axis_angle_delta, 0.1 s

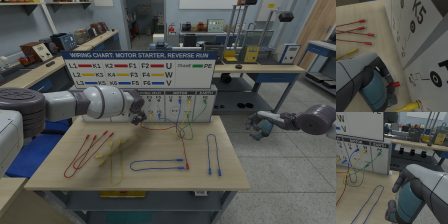R 641 -392 1018, 3 42 -91, 100 -8 0, 12, tips 24 35 133, 26 81 135, 8 54 93. L 894 177 869, 38 -47 -79, 8 -84 54, 0, tips 23 -42 133, 27 -67 136, 8 -56 78. Base. Head 0 38. Camera 161 0 1520, 79 0 -62, 0 -100 0

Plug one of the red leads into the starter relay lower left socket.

right position: 0.0 0.0 0.0; gripper: 1.3; thumb: 0.0 0.0 0.0; index: 0.0 0.0 0.0; middle: 0.0 0.0 0.0
left position: 0.0 0.0 0.0; rotation: 0.50 -0.67 -0.55 0.1; gripper: 0.0; thumb: 0.2 -0.9 -0.4; index: 0.2 0.8 -0.4; middle: 0.0 0.0 -0.1
base: 0.0 0.0 0.0
